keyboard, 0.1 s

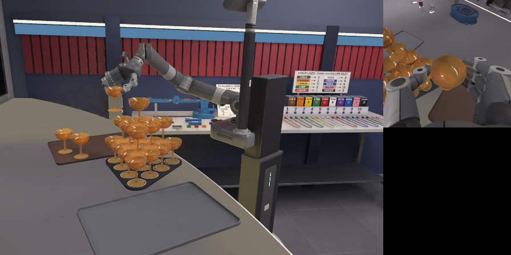R -341 246 1418, -40 57 -72, -88 0 48, 78, tips 0 -49 176, 30 46 178, 0 52 178, -30 45 178. Base. Camera 575, 1 29 96, 100 -3 0

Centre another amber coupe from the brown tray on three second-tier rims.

> d18 r8 s14 q2 x15 middle 0 -2 0
